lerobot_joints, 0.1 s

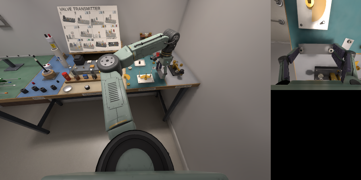R joints -23 99 83 84 -97 -97 19, 767 -199 48, 3 -1 -100, 99 15 3, 99. Torso joints 607. Base. Camera 233 -1 482, 64 -1 -76, -1 -100 0
{"j1.pos": -22.8, "j2.pos": 99.2, "j3.pos": 82.6, "j4.pos": 84.4, "j5.pos": -97.4, "j6.pos": -96.7, "j7.pos": 18.8, "grip.pos": 82, "t1.pos": 606.6, "forward.pos": 0.0, "left.pos": 0.0, "turn_left.pos": 0.0}

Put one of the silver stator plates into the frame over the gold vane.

{"j1.pos": -27.8, "j2.pos": 101.2, "j3.pos": 79.1, "j4.pos": 91.3, "j5.pos": -95.0, "j6.pos": -93.6, "j7.pos": -2.5, "grip.pos": 71, "t1.pos": 606.6, "forward.pos": 0.0, "left.pos": 0.0, "turn_left.pos": 0.0}
